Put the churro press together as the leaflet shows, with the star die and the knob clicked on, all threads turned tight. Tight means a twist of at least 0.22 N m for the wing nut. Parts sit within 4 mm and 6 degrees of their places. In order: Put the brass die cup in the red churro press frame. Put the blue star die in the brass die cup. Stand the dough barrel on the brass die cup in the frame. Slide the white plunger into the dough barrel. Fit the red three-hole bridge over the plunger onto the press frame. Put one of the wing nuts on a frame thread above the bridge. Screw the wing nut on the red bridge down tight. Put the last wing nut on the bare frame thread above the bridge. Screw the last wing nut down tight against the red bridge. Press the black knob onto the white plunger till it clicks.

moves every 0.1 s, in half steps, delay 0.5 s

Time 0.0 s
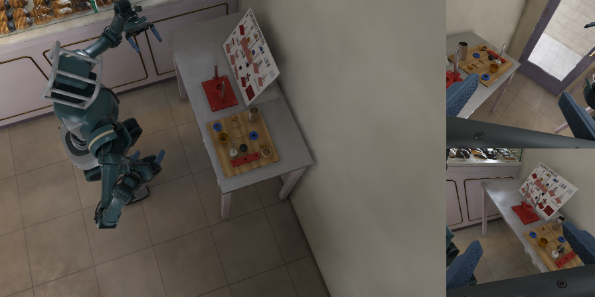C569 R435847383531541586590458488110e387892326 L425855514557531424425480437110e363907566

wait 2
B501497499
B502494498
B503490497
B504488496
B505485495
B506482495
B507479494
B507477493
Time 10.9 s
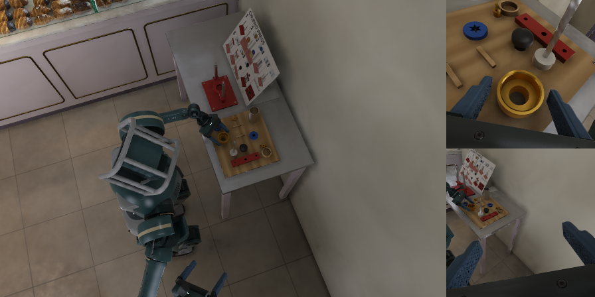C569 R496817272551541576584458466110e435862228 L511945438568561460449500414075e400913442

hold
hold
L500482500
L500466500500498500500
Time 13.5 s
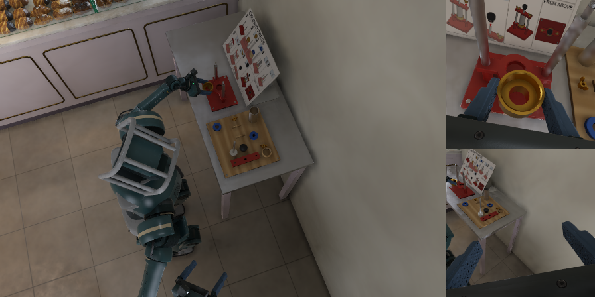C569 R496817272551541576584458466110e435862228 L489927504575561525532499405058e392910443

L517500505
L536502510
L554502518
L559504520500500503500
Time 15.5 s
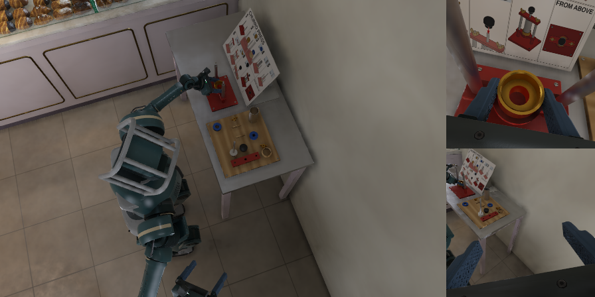C569 R496817272551541576584458466110e435862228 L505935509575561526533500406058e406912449

hold
hold
L484498494
L465494488
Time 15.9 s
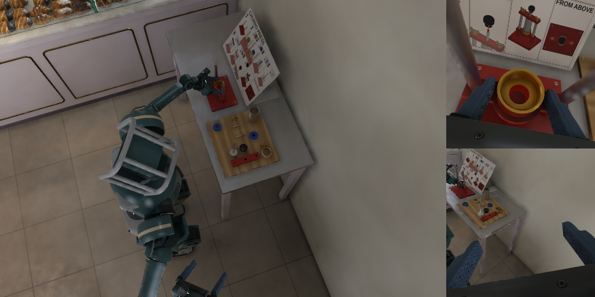C569 R496817272551541576584458466110e435862228 L505935509575561526533500406068e406912449

L449492482
L446490479500502500492e456498472
L448494478498504499500e456494475
L455496476498506499500e458492479
L481500464498508499500
L514504448498512499500
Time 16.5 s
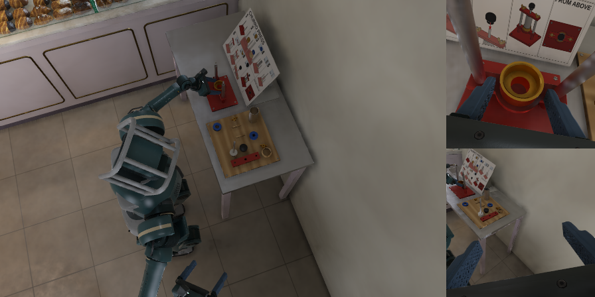C569 R496817272551541576584458466110e435862228 L497934507575561526533500406068e400911446

L539506428498514499500
L554508411500518500500
L559508405501518498500
L560510404501520498500
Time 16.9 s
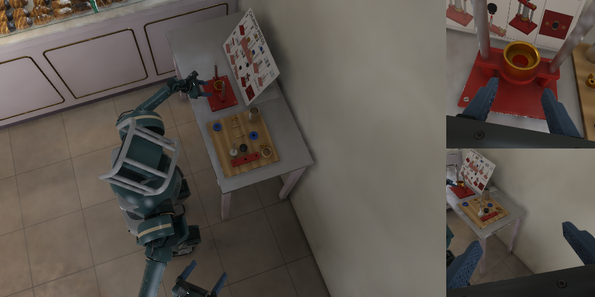C569 R496817272551541576584458466110e435862228 L490933501576561523529499404060e392910441

L565508408500520497500
L571508410498520499500
L577508419498520499500e556522491
L584510425500520497500
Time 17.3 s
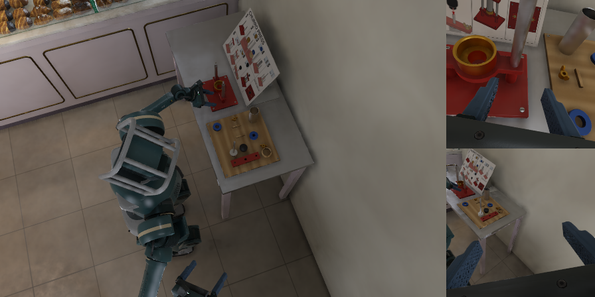C569 R496817272551541576584458466110e435862228 L502935482579560512516499401060e394913437

L589510432500520497500
L592510437500520500500
L590508443500518500500
L583508448498516499500
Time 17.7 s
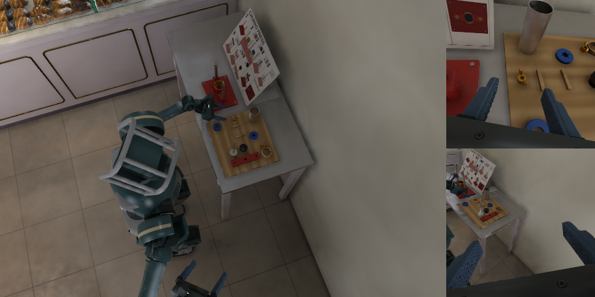C569 R496817272551541576584458466110e435862228 L516936465581559502503499400060e403917435

L565506459500514497500
L544504472501510498500
L520500486
hold
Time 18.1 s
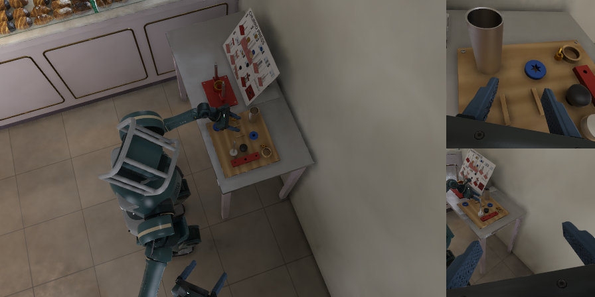C569 R496817272551541576584458466110e435862228 L535938451581558490489499401060e419920436

hold
hold
hold
L511514499
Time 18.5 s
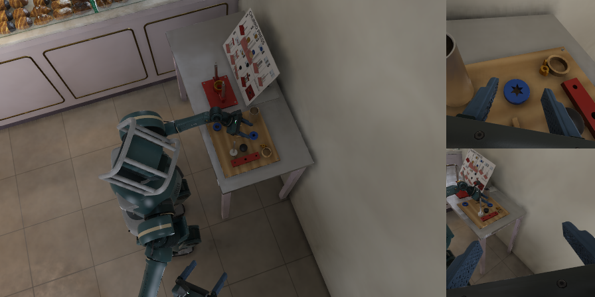C569 R496817272551541576584458466110e435862228 L546939445580557484481500402060e429920436

L523530499
L524536497
L518534497
L511530499e512502489
L508526499
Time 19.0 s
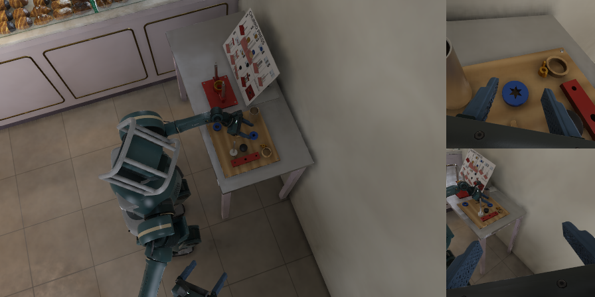C569 R496817272551541576584458466110e435862228 L546939445580557484481500402060e429920436

L504516498
hold
hold
L499500502499500502476
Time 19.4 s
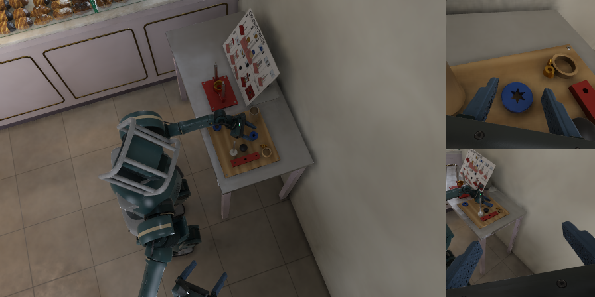C569 R496817272551541576584458466110e435862228 L551947444580557484481499402060e433920435

hold
hold
L500500500
hold
hold
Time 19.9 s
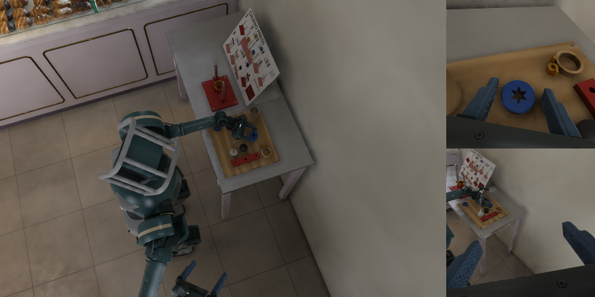C569 R496817272551541576584458466110e435862228 L551949444580557484481499402060e433920434

hold
hold
L500480500
L497464500500498500500
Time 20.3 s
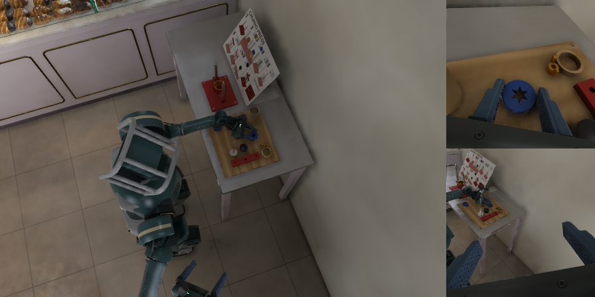C569 R496817272551541576584458466110e435862228 L551949444580558484481499402045e434920434

L486462507500496500500
L468472512500492500500
L442478521500488500500
L417480528500486500500
L402478533500484500500e410500485
L396478536500482500500
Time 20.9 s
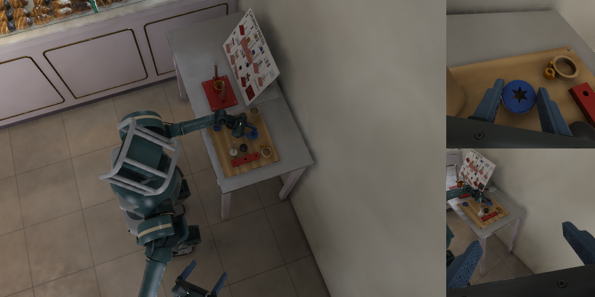C569 R496817272551541576584458466110e435862228 L550943444580558485482499402045e432920434

R500500500 L398478541500482500500
L403478550500482500500
L412478564500482500500
L423478579500480500500
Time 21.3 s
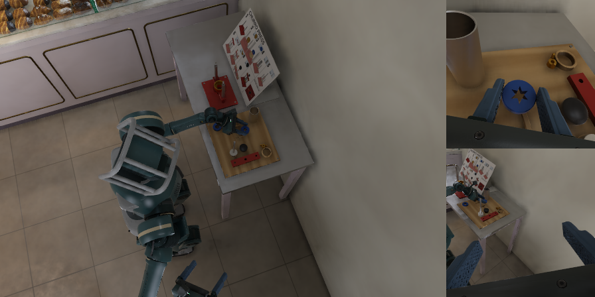C569 R496817272551541576584458466110e435862228 L534939450581558493493499400045e418920433

L439478593500480500500
L451478601500482500500
L457480606500482500500
L459482608500482500500
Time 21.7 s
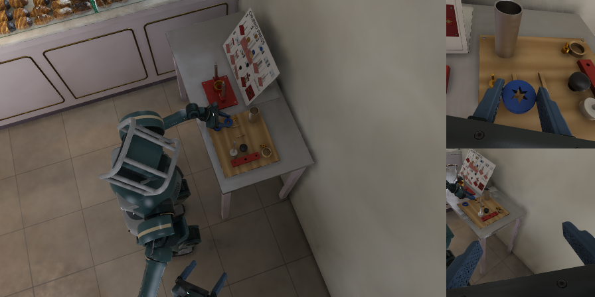C569 R496817272551541576584458466110e435862228 L512934461581558505507499400045e399917431

L461482605500482500500
L465482597501482498500
L474484575501486498500
L481490552500490500500
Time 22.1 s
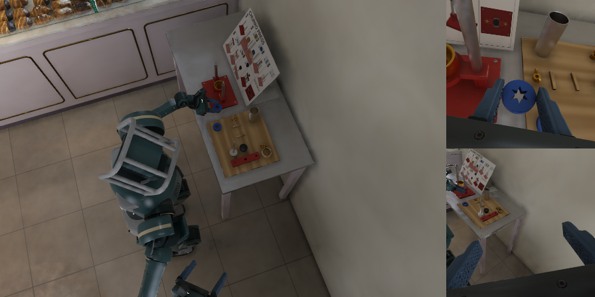C569 R496817272551541576584458466110e435862228 L501930482580558516520498402045e393913436

L490496526
hold
L500500500
hold
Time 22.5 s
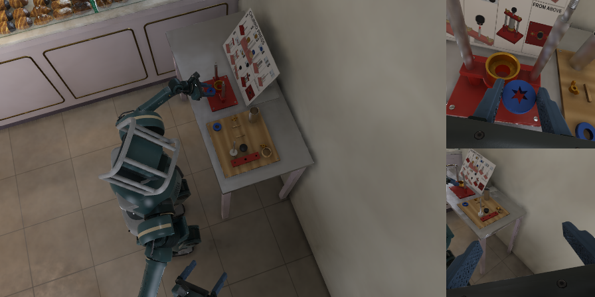C569 R496817272551541576584458466110e435862228 L493926502578558525532498405045e392910443

L503500500
L519500506e519506506
L536502513e536508516
L552504519
L558506519
L543506514
